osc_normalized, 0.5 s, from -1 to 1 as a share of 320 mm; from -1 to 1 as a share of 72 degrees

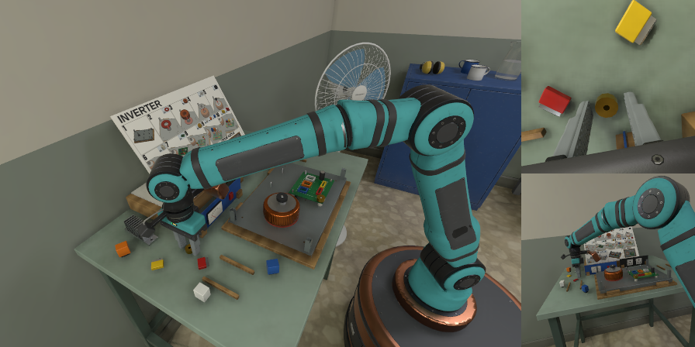R 538 672 838, 0 0 -100, 94 34 0, 37. Base. Camera 77 818 1385, 62 -53 -58, -66 -75 -1

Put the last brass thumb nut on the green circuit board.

[-0.006, 0.001, 0.001, 0.000, 0.000, 0.000, 0.72, 0.000, 0.000, 0.000]
